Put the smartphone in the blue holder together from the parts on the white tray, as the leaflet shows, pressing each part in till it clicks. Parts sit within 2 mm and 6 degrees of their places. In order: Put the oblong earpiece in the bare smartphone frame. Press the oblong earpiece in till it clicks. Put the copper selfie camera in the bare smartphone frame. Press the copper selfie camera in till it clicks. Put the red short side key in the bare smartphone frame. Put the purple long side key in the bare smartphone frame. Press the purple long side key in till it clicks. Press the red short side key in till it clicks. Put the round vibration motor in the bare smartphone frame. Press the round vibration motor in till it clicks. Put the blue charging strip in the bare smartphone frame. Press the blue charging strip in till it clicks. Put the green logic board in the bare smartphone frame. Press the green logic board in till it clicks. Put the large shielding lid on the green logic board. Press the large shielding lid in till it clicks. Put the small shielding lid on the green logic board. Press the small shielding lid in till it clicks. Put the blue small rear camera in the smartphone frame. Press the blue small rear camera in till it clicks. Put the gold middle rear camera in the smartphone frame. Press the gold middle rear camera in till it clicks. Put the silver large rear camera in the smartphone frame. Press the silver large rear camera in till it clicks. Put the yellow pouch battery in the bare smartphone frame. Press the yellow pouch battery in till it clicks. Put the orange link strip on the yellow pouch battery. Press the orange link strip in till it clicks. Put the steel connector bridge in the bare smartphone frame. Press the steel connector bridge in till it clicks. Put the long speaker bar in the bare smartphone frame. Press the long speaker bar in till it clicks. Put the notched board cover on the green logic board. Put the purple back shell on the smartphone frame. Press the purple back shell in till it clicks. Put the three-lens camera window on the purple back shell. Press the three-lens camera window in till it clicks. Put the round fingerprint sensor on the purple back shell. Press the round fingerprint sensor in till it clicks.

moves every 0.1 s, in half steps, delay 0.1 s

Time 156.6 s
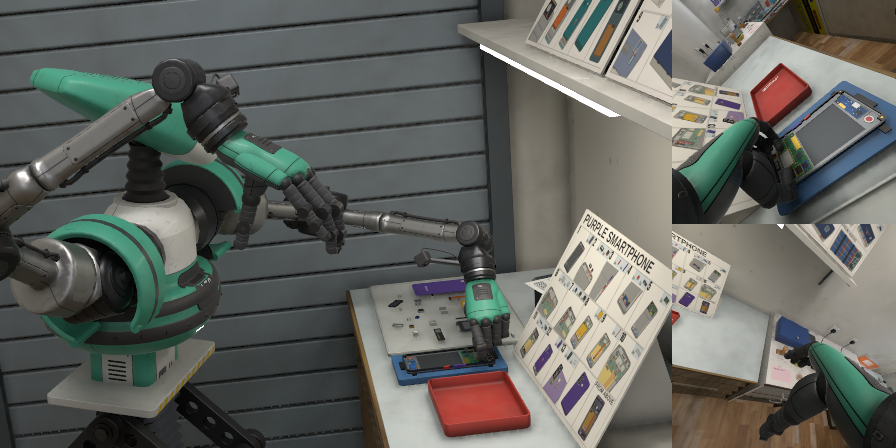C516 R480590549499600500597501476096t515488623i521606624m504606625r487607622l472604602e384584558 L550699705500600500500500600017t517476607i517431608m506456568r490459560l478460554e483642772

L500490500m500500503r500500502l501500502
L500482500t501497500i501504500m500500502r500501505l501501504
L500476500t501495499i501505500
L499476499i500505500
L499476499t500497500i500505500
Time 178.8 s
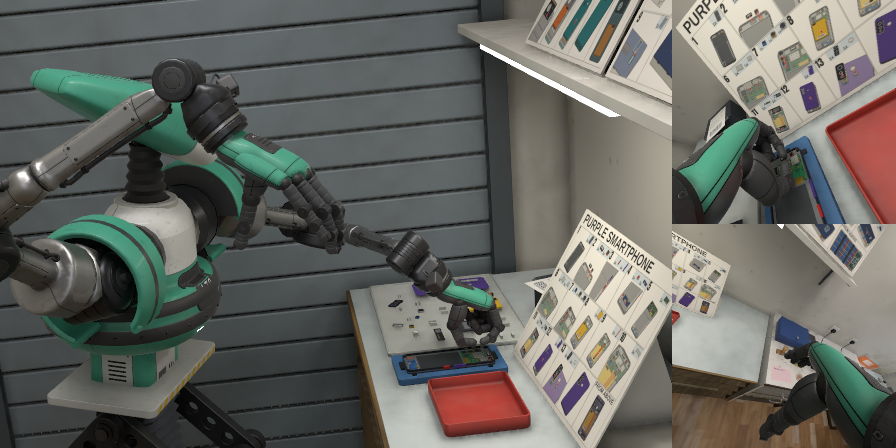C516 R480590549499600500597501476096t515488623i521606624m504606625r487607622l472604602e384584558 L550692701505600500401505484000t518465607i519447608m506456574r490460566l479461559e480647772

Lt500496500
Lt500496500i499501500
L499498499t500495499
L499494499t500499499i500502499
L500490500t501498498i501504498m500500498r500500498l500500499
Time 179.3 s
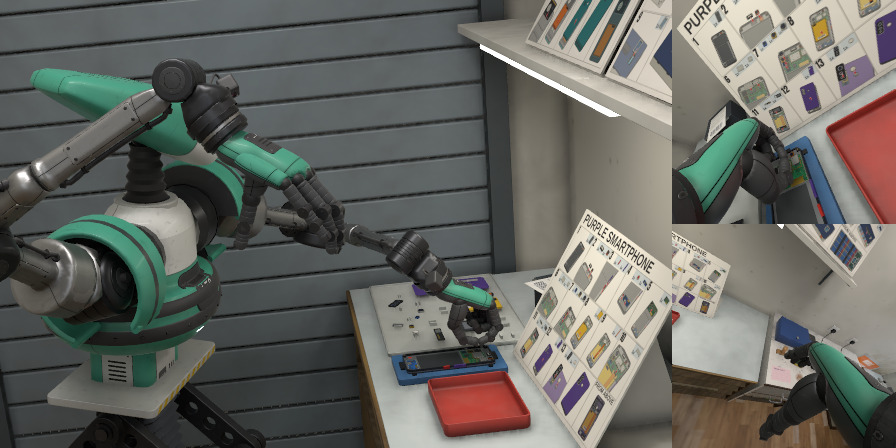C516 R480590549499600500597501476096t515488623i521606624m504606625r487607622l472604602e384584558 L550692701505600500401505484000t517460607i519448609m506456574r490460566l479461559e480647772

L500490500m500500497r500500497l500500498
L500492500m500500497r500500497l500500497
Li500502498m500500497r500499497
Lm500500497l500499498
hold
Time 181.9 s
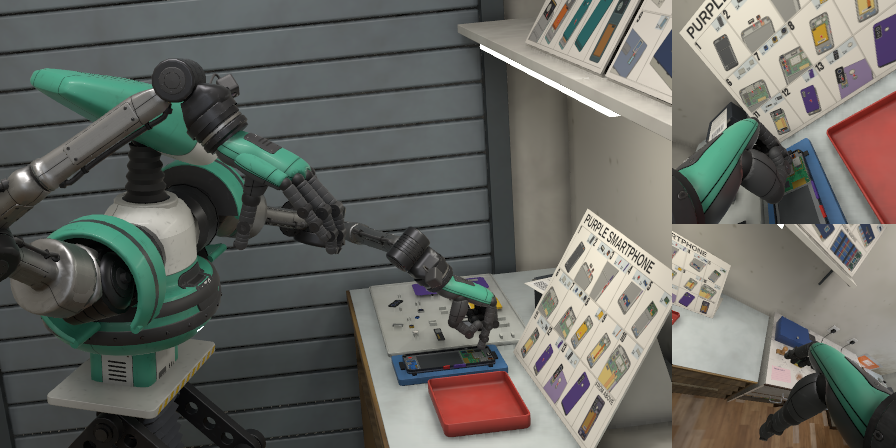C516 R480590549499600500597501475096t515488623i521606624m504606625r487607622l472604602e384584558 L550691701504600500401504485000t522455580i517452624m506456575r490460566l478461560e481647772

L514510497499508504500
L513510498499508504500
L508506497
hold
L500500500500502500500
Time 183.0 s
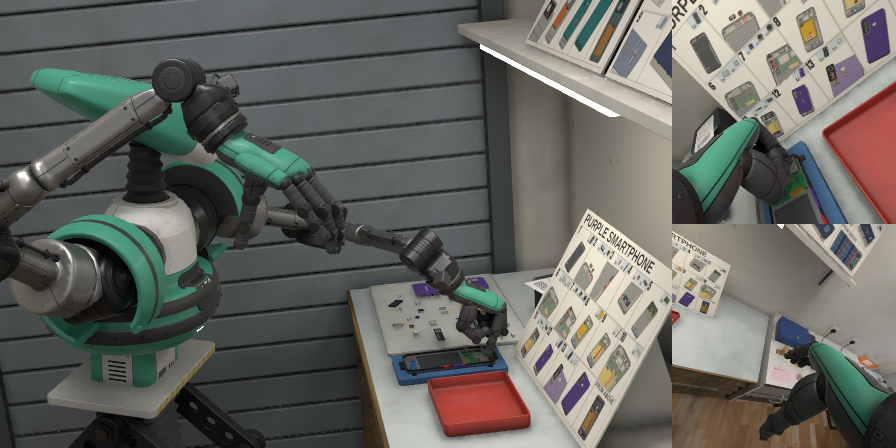C516 R480590549499600500597501475096t515488623i521606624m504606625r487607622l472604602e384584558 L553694700500600500400500493000t521456580i517452625m506456575r490460566l478461560e482647771

L500506500
L500504500
hold
L497502500
hold
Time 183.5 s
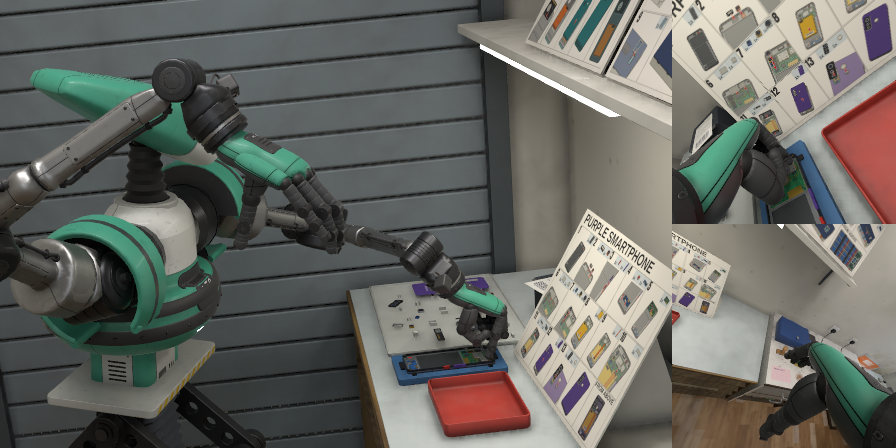C516 R480590549499600500597501475096t515488623i521606624m504606625r487607622l472604602e384584558 L553695700500600500400500492000t521456580i517453624m506456575r490460566l478461560e482648770

hold
hold
Li500499500
hold
hold
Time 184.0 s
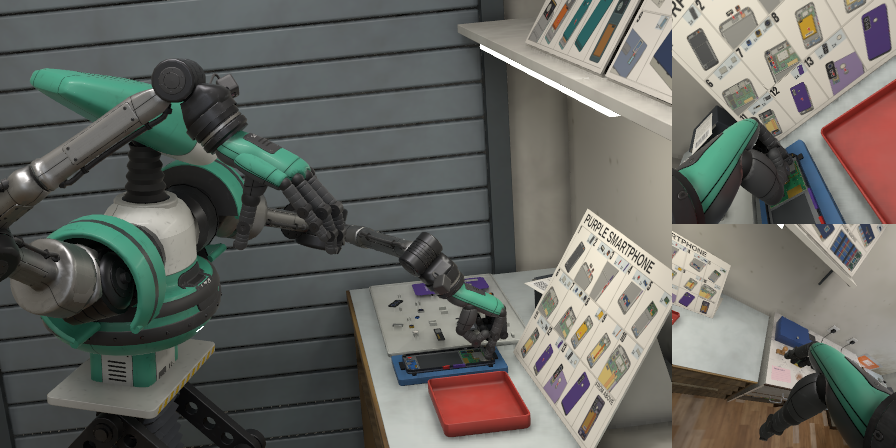C516 R480590549499600500597501475096t515488623i521606624m504606625r487607622l472604602e384584558 L553695700500600500400500492000t521456580i517453624m506456575r490460566l478461560e481648771

hold
hold
hold
L497498500i499497501
hold
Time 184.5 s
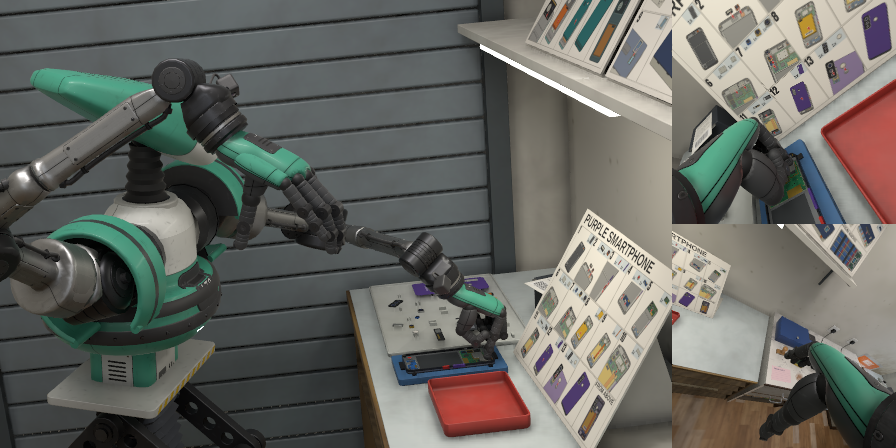C516 R480590549499600500597501475096t515488623i521606624m504606625r487607622l472604602e384584558 L553695700500600500400500492000t521456580i518454624m506456575r490460566l478461560e481648771

L497500500
Li500499500
hold
hold
L497500500
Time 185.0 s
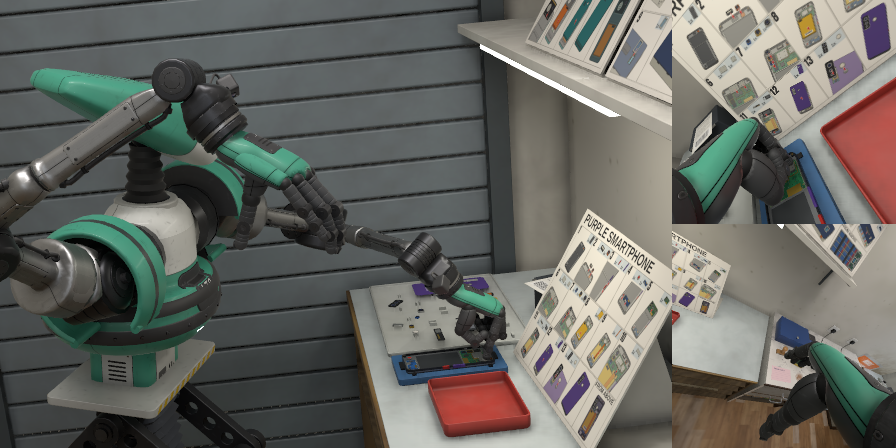C516 R480590549499600500597501475096t515488623i521606624m504606625r487607622l472604602e384584558 L553695700500600500400500492000t521456580i518454624m506456575r490460566l478461560e481648771

L496498502
L494498503i499497501
L496498504
L496498504
L497498503i499497501
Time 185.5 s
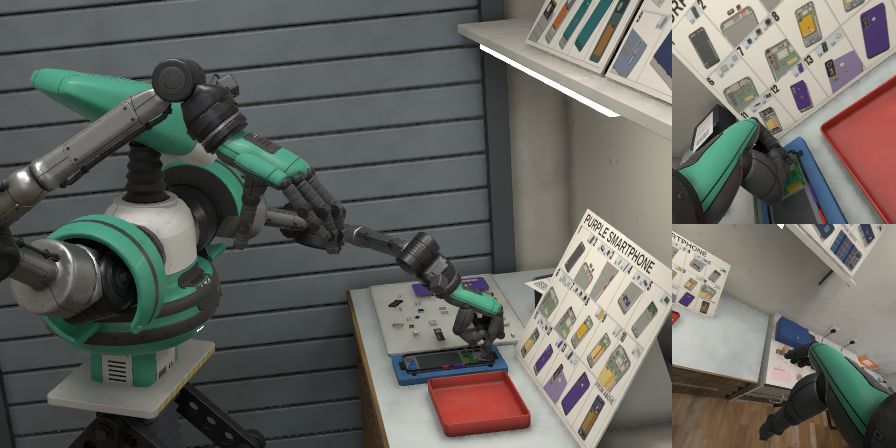C516 R480590549499600500597501475096t515488623i521606624m504606625r487607622l472604602e384584558 L552695701500600500400500492000t521456580i517453624m506456575r490460566l478461560e481648771

L496498502i500499500
hold
L497498500
Li500501500
Li500502500
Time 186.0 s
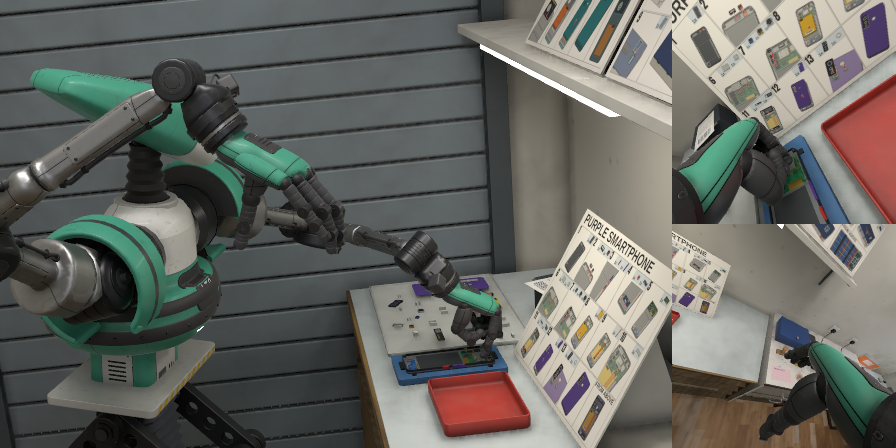C516 R480590549499600500597501475096t515488623i521606624m504606625r487607622l472604602e384584558 L551695701500600500400500492000t521456580i517452624m506456575r490460566l478461560e480647772

L503498500i500501500
L503492500i500499500
L500484500
L496474502i500499500
L493470502
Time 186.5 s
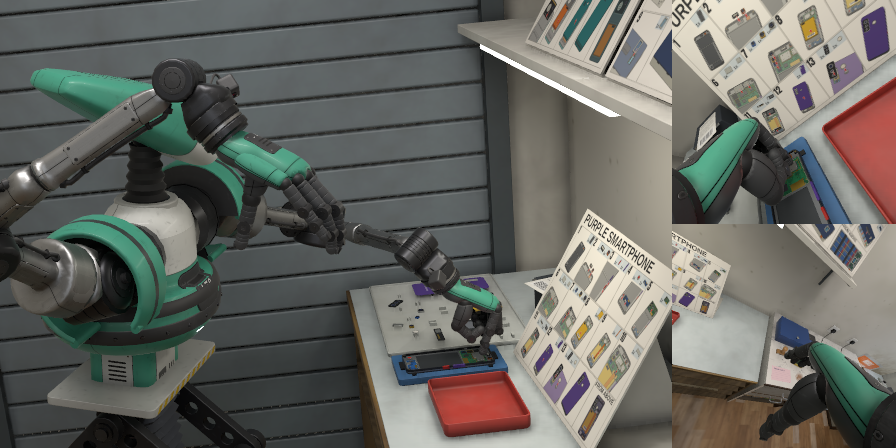C516 R480590549499600500597501476096t515488623i521606624m504606625r487607622l472604602e384584558 L551693701500600500400500492000t521456580i518454624m506456575r490460566l478461560e481647772

L493470502i500498501
L493474502
hold
L497494500
hold
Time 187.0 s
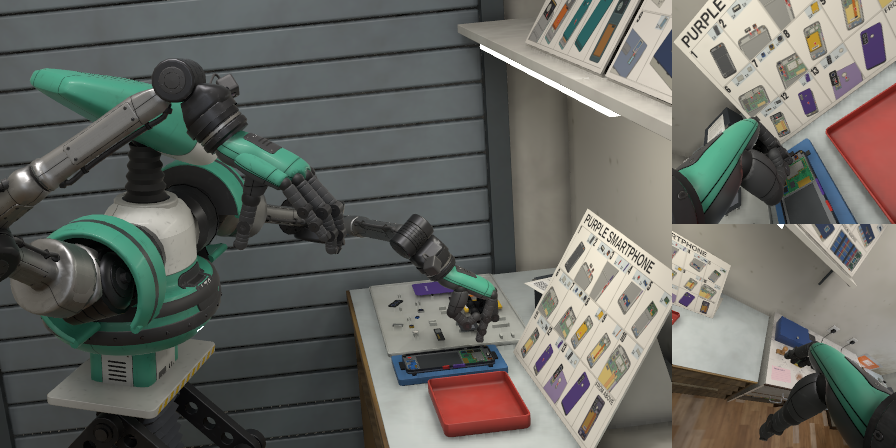C516 R480590549499600500597501475096t515488623i521606624m504606625r487607622l472604602e384584558 L550687701500600500400500492000t521456580i518452625m506456575r490460566l478461560e481645773

L500498500
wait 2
L497504500502500486500
L496508502503500473500
L493512502503500464500e480502519
L492510500503500464500e481502518
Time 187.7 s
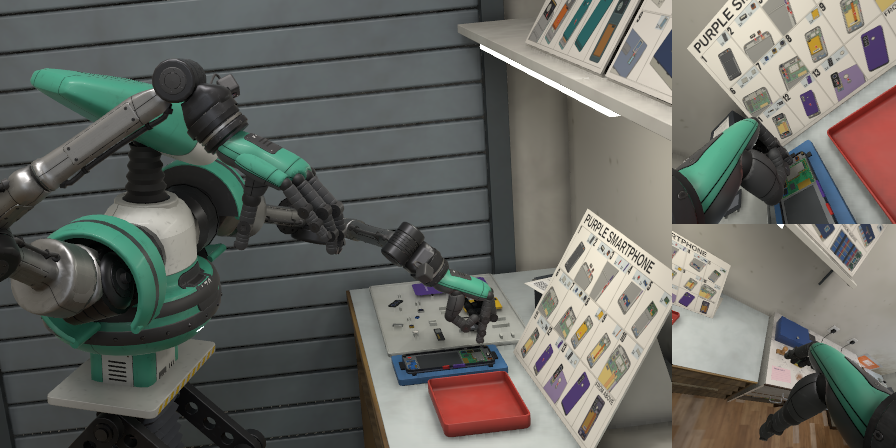C516 R480590549499600500597501476096t515488623i521606624m504606625r487607622l472604602e384584558 L550688701512599501401512492000t521456580i518452625m506456575r490460566l478461560e479646774

L492512500503500464500
L494512500503500464500
L494512500503500464500
L494512500503500464500
L493514502503500464500
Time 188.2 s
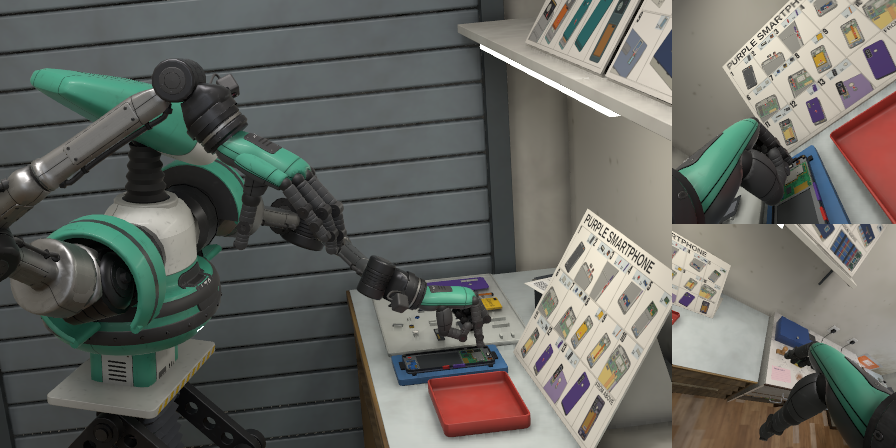C516 R480590549499600500597501475096t515488623i521606624m504606625r487607622l472604602e384584558 L549690702542591504410542493000t521456580i518452625m506456575r490460566l478461560e474648778

L494512500503500464500
L494512500503500464500
L496512502503500467500
L496510502502500477500
hold
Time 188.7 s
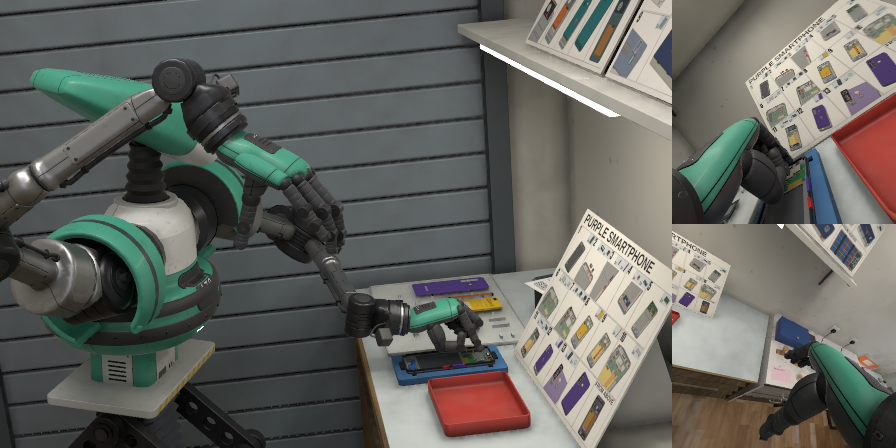C516 R480590549499600500597501476096t515488623i521606624m504606625r487607622l472604602e384584558 L549693702567574505426567495000t521456580i518452625m506456575r490460566l478461560e471653777

hold
hold
L503506500
L503512500
L503514500499500501500
L501510501
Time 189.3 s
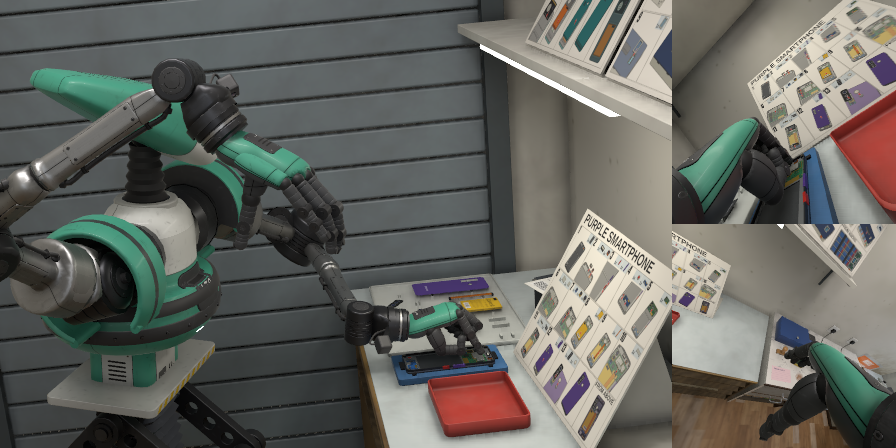C516 R480590549499600500597501475096t515488623i521606624m504606625r487607622l472604602e384584558 L549694702568573505427569495000t521456580i518452625m506456575r490460566l478461560e471655777

hold
hold
L499500499i499500500
hold
L500500497
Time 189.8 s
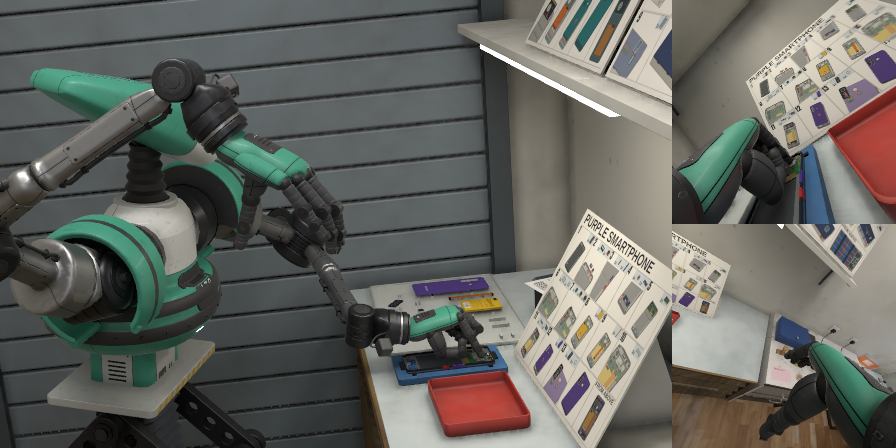C516 R480590549499600500597501475096t515488623i521606624m504606625r487607622l472604602e384584558 L549695702568573505427568494000t521456580i517452625m506456575r490460566l478461560e470655777

L500500497
L501500496
L500500497
L500500497
hold
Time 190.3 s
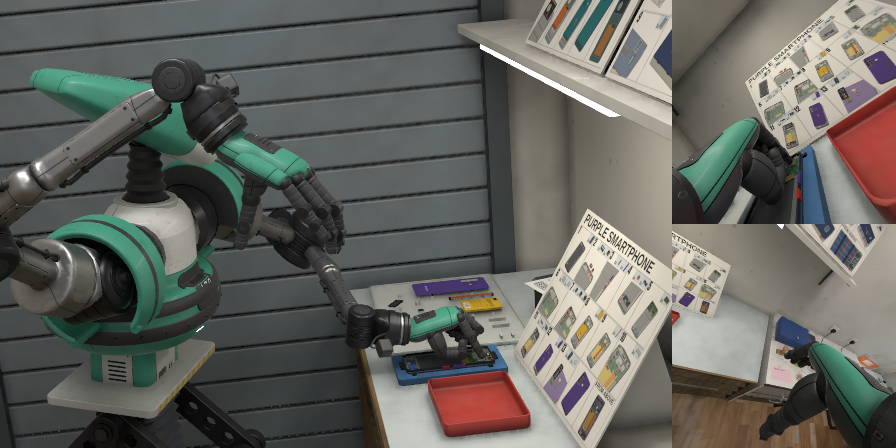C516 R480590549499600500597501476096t515488623i521606624m504606625r487607622l472604602e384584558 L549695701568573505427568494000t521456580i517452625m506456575r490460566l478461560e471656776

hold
hold
L500498500i500501500
L500494500
L500490500500500503500
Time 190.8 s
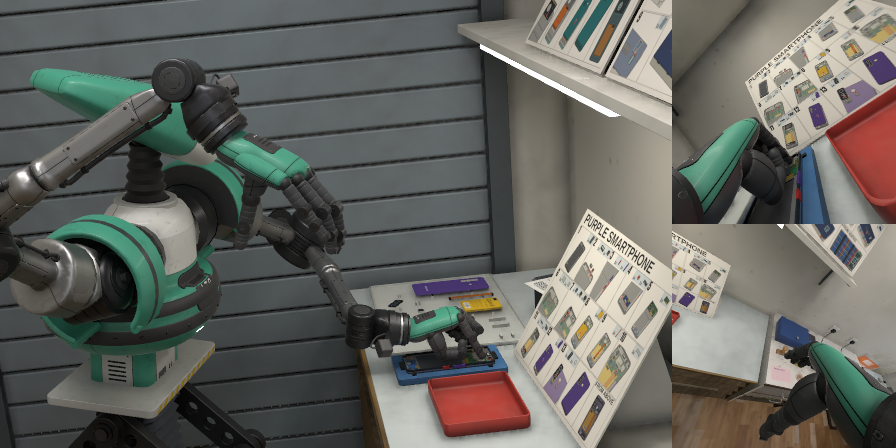C516 R480590549499600500597501475096t515488623i521606624m504606625r487607622l472604602e384584558 L549695701568573505427568494000t521456580i517452625m506456575r490460566l478461560e471656776

L501488501499500513500e509482505
L504486501498500526500
L504486501499500534500
L503488500497502536500
L504488501497502536500
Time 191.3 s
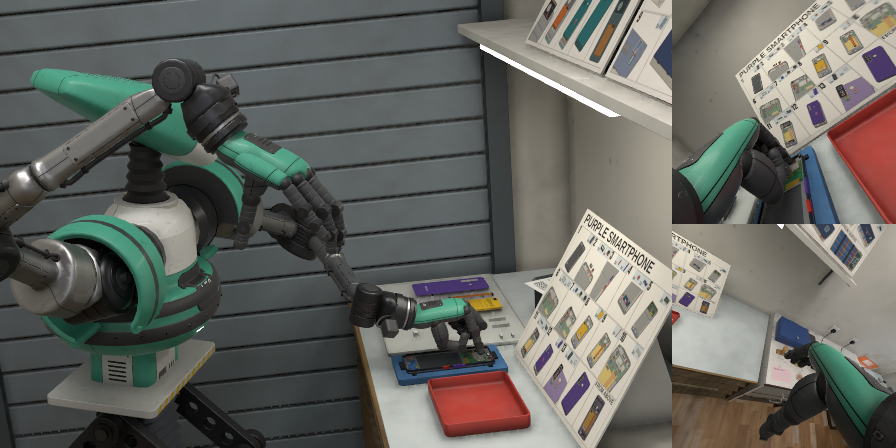C516 R480590549499600500597501476096t515488623i521606624m504606625r487607622l472604602e384584558 L549693701553584504416553494000t521456580i517453624m506456575r490460566l478461560e473652777

L504488501497500536500
L506486500497500536500
L506488500497500536500
L504490501497500536500
L504490501497502536500
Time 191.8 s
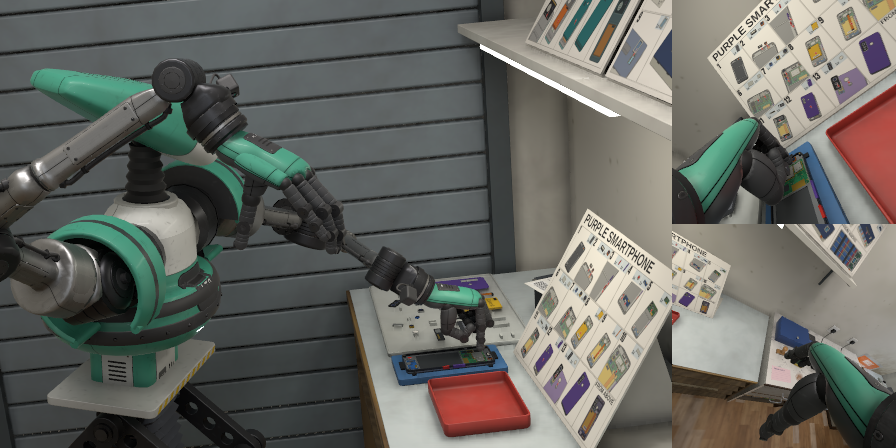C516 R480590549499600500597501475096t515488623i521606624m504606625r487607622l472604602e384584558 L550691701525597502403525493000t521456580i517453624m506456575r490460566l478461560e476648777

L506490500497502536500
L506492500499500534500
L503494500500500521500
hold
hold
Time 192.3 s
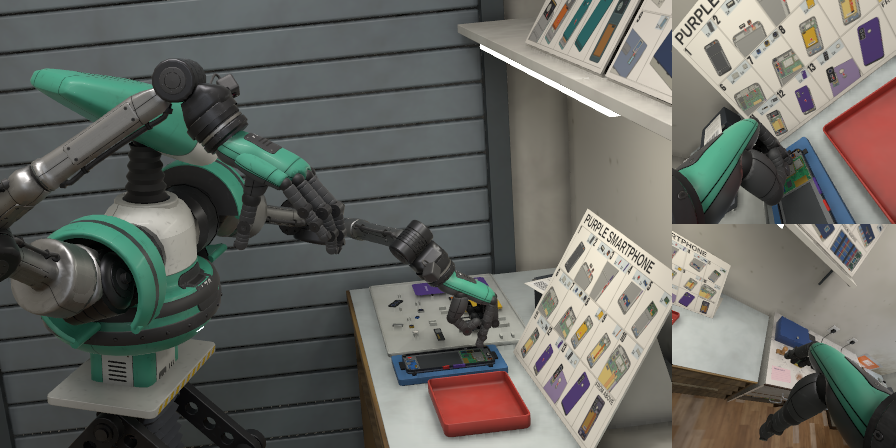C516 R480590549499600500597501475096t515488623i521606624m504606625r487607622l472604602e384584558 L550689701500600500400500494000t521456580i517453624m506456575r490460566l478461560e480646773

hold
Lt499500502i499496501
Lt499501516i498482504
Lt497518537i498468504
Lt495546540i499452499l501500500
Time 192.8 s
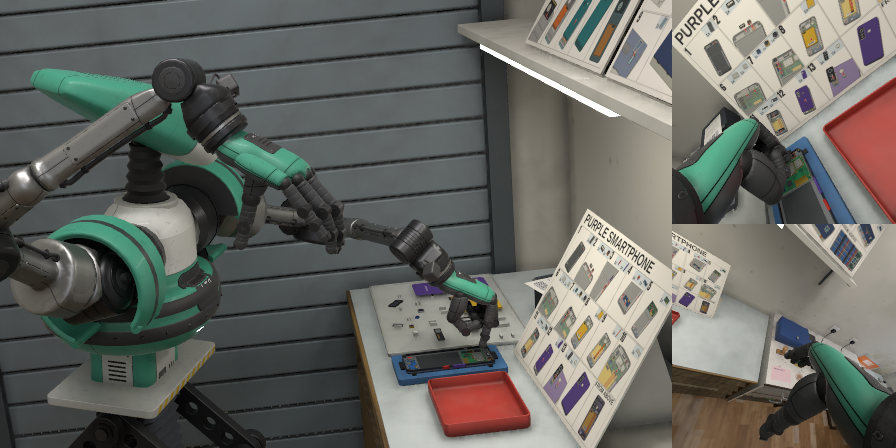C516 R480590549499600500597501475096t515488623i521606624m504606625r487607622l472604602e384584558 L550689701500600500400500494000t520456591i516441627m506456575r490460566l478461560e480646773

Lt496550525i500464497
Lt497535506
Lt499517498i500490497
hold
hold
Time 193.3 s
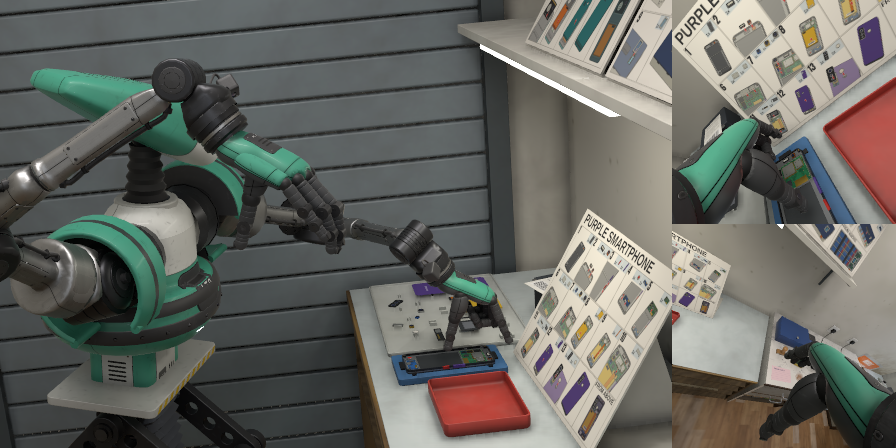C516 R480590549499600500597501475096t515488623i521606624m504606625r487607622l472604602e384584558 L550689701500600500400500494069t515510624i515396624m506456575r490460566l478461560e480646773

L501502501t500495501i500503501
L501506501t500490501i500510501
L501508501500498500500t500486501i500511502
L501508499t500488497i500511499
L503508500t500489491i500512491e501496499
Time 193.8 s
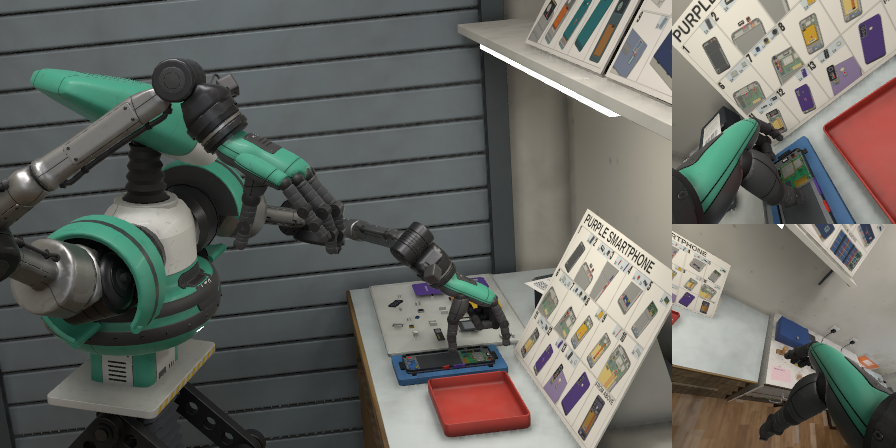C516 R480590549499600500597501475096t515488623i521606624m504606625r487607622l472604602e384584558 L550690701500600500400500493053t515499624i515405626m506456575r490460566l478461560e480646773

L503508500t501488483i500512487
L501508501500498500500t501491486i501511485
L500508500t500490491i501510491
L503508500t500496498i500499500
L503508500t500498499i500499500m500500498r500500499l501499498
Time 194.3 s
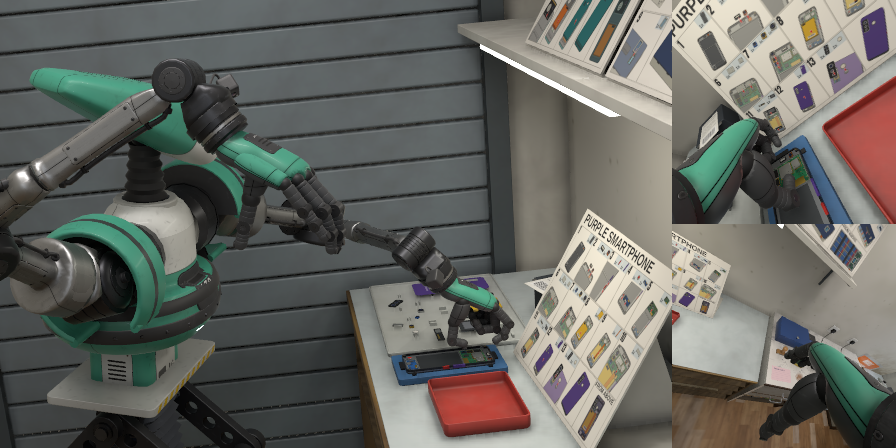C516 R480590549499600500597501476096t515488623i521606624m504606625r487607622l472604602e384584558 L550692701500600500400500492026t516482607i516425609m506456575r490460566l478461560e480646772

L503508500499498499500t500499499i500501498m500500499r501500500l501500500
L503508500t500496499i500502497r500500501
L501508499i500502499m500500501r500500501
L501508499t500498500i500502499
L503508500t500501500i501503499m500500499r500500499l500499499
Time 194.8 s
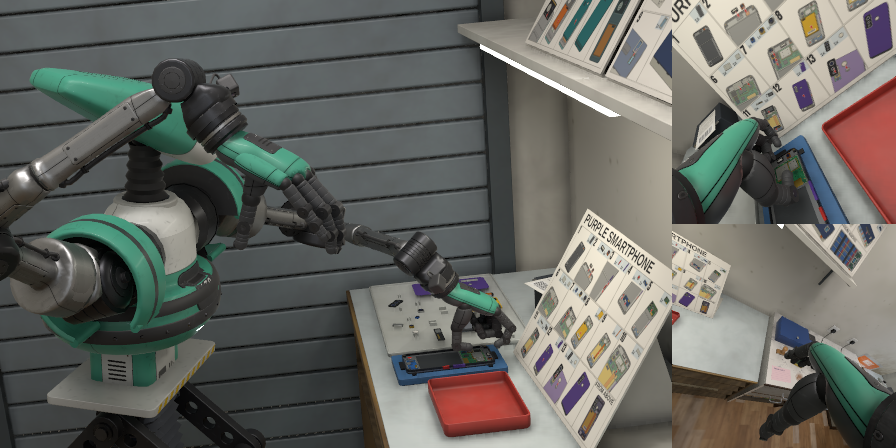C516 R480590549499600500597501475096t515488623i521606624m504606625r487607622l472604602e384584558 L551695701501600500400501491022t516478606i516425608m506456574r490460566l479461560e480647772

L503508500501498499500t500499500i501504499m500500497r500500497l500500497
L501508501t500499499i500504499
L501508501500498500500t501499500i500501501m500500502r500500501l500500501
L501508501t500499500i500501500m500500502r500500502
L503508500t500497500i500503500m500500499r500499499l500499499
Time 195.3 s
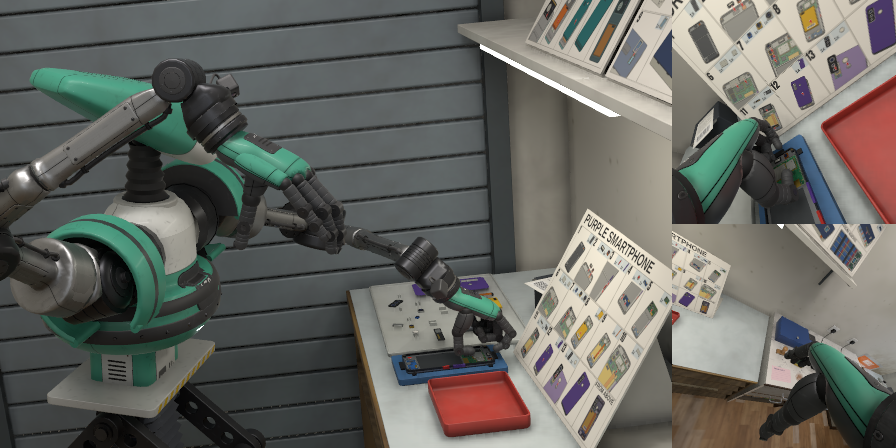C516 R480590549499600500597501476096t515488623i521606624m504606625r487607622l472604602e384584558 L552697701501600500401501490019t517477606i517429607m506456573r490460565l479461559e480648771

L500508500t500500501i500500501m500500501r500500501l500500501
L500510500t500501500r500500501
L503506500i500498500
L506502500t500501500
L506500500
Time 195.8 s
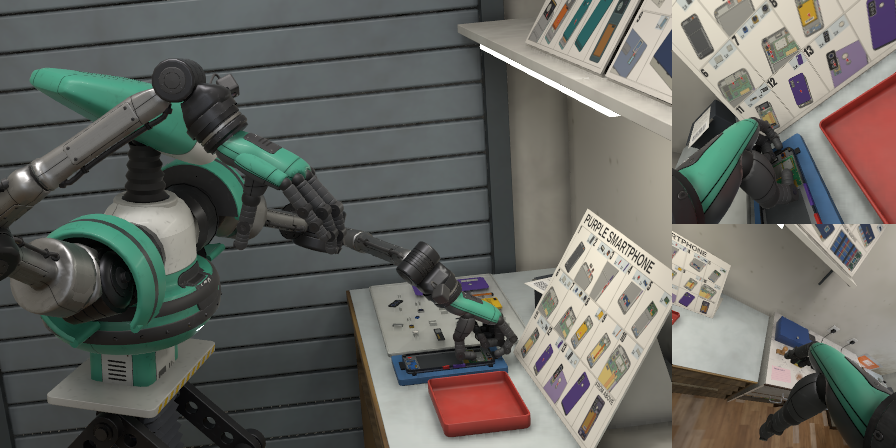C516 R480590549499600500597501475096t515488623i521606624m504606625r487607622l472604602e384584558 L552699701501600500401501490019t517477606i517429608m506456574r490460566l478461560e480649771

L504500501
hold
hold
L497500500
L493498499
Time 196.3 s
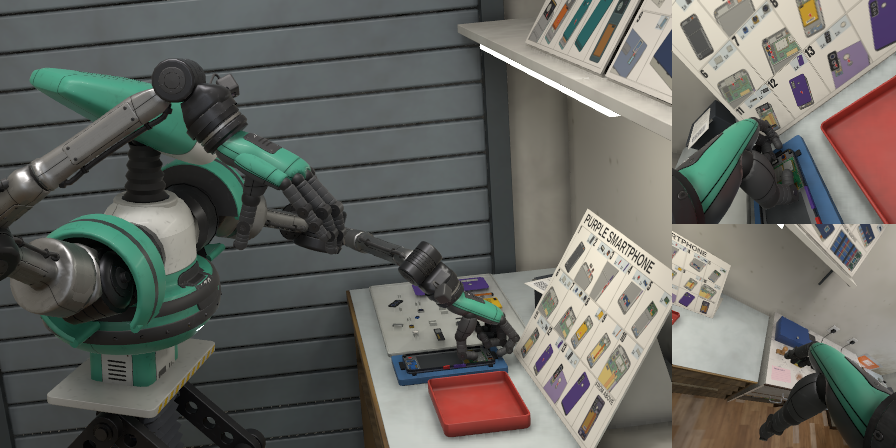C516 R480590549499600500597501475096t515488623i521606624m504606625r487607622l472604602e384584558 L553699701501600500401501490020t517477607i517429607m506456574r490460566l478461560e481649771

L493494499
L494488500t500497500i500502500
L497486500500500497500t500495500i500505500
L497486500
L496488502t501497500i501505500
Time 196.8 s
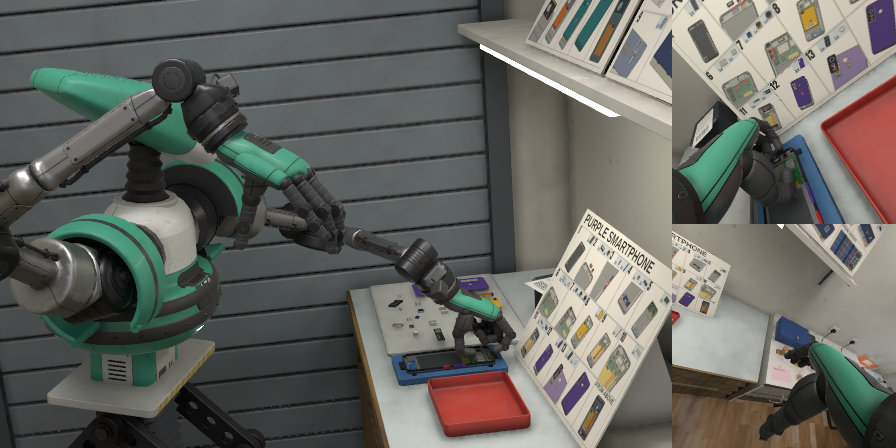C516 R480590549499600500597501476096t515488623i521606624m504606625r487607622l472604602e384584558 L552697701502600500401502490015t517474607i517432607m506456574r490460566l478461560e480648771

L494488500i501505500
L494488500501498499500t501498500i501505500
L494488500500500497500t500498500i500505500
L496488499500500497500t500497500i500505500
L494488500t500497500i500505500
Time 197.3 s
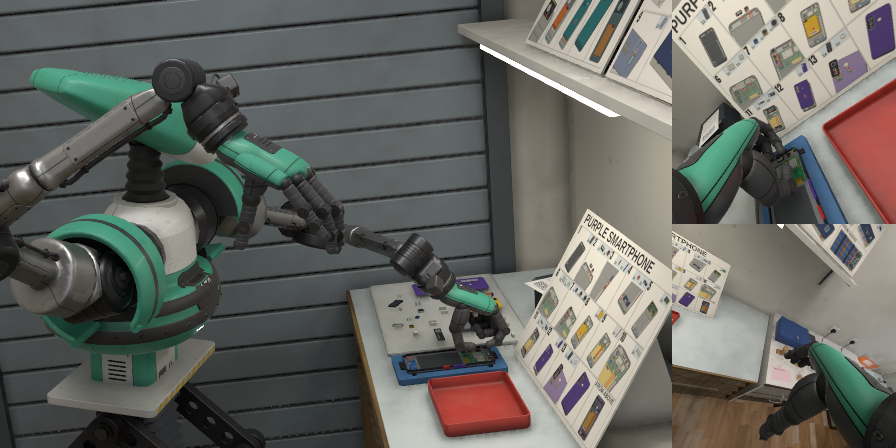C516 R480590549499600500597501476096t515488623i521606624m504606625r487607622l472604602e384584558 L551694701504600500401504489007t518470607i518439608m506456574r490460566l478461560e480647772

L496486499t500496500i501505500
L496488502501500499500t500496500i501505500
L497492500t500496500i501505500
Lt500497500i500504500
Lt500497500
